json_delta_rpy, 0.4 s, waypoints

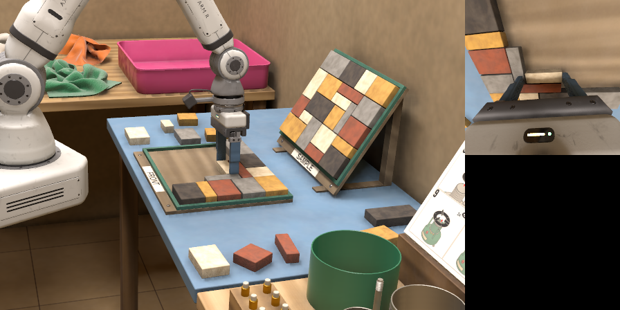R 427 -249 38, -4 -9 -100, 41 91 -9, 81. Camera -619 -1353 661, 64 67 -37, 73 -68 5

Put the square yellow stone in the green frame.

{"arm": {"position": {"x": 17.5, "y": 35.4, "z": 30.0}, "rotation": {"roll": 0.2, "pitch": 0.0, "yaw": 0.0}, "grip": 0.59}}
